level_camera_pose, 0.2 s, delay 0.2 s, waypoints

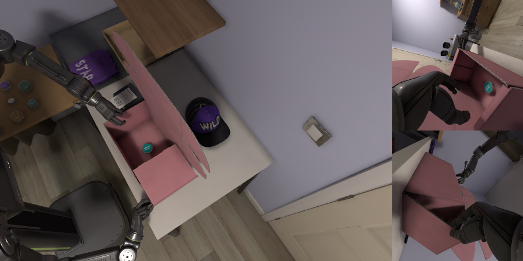R -175 1056 148, 76 14 63, -46 -56 68, 0, tips 14 34 104, 23 43 106, 5 50 102, -9 36 47, -18 35 43. L -324 964 492, 47 87 16, -54 14 83, 44, tips 12 -11 104, 20 -67 106, 5 -68 105, -8 -34 55, -18 -33 50. Base. Camera 1169, 0 91 41, 100 0 0
R456764287576514563454444568000t500500500i500500500m500500500r500500500l500500500 L419741373547587516446514583044t500500500i500500500m500500500r500500500l500500500 B500500500

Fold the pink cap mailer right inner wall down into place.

R456764287576514563454444569000t503520491i493484493r500499500 L431743365552585496448535577044i499500500r500500499l500500499
